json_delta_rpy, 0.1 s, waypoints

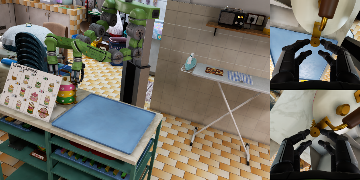R 651 20 1008, 0 0 -100, 11 99 0, 27, tips 18 -21 147, 18 22 146, -18 17 146, -18 -17 146. L 531 181 1008, 0 0 -100, -73 -68 0, 27, tips 19 21 146, 18 -22 147, -18 -17 147, -18 17 146. Base. Camera 1157 1605 1761, -56 -69 -46, -81 58 11

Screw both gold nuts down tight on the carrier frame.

{"right": {"position": {"x": 0.8, "y": 2.2, "z": 0.2}, "rotation": {"roll": 0.2, "pitch": 0.0, "yaw": 7.3}, "grip": 0.07, "thumb": {"thumb_x": 0.0, "thumb_y": 3.3, "thumb_z": -0.1}, "index": {"index_x": 0.0, "index_y": -2.6, "index_z": 0.1}, "middle": {"middle_x": 0.0, "middle_y": -0.8, "middle_z": 0.1}, "ring": {"ring_x": 0.0, "ring_y": 0.8, "ring_z": 0.1}}, "left": {"position": {"x": -1.4, "y": -1.6, "z": 0.2}, "rotation": {"roll": -0.1, "pitch": 0.1, "yaw": 7.8}, "grip": 0.07, "thumb": {"thumb_x": -0.5, "thumb_y": -1.9, "thumb_z": 0.1}, "index": {"index_x": 0.0, "index_y": 3.3, "index_z": 0.0}, "middle": {"middle_x": 0.0, "middle_y": 0.8, "middle_z": 0.1}, "ring": {"ring_x": 0.0, "ring_y": -0.8, "ring_z": 0.1}}, "base": {"forward": 0.2, "left": 0.0, "turn_left": 0.0}}
